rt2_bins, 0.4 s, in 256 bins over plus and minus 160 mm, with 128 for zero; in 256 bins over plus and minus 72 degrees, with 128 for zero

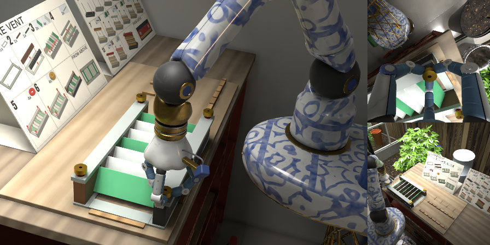R 340 354 81, -1 0 -100, 88 48 -1, 19, tips 0 -17 131, 18 7 131, -13 9 131. Camera 147 1092 707, 19 -84 -51, -96 -28 9

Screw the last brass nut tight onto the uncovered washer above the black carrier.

0 128 128 131 128 128 148 216 128 119 133 143 131 136 120 136 134
